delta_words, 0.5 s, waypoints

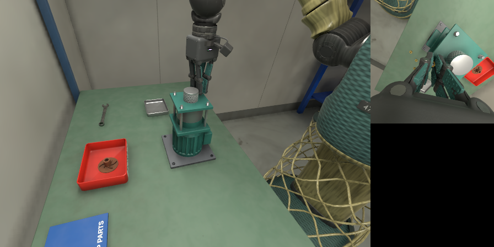R 54 250 515, 0 100 -1, -80 0 -60, 8. Camera 1234, 3 61 79, 100 -5 0

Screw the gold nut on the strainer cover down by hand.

R near 1 tipaway 1 cw 60 close 8
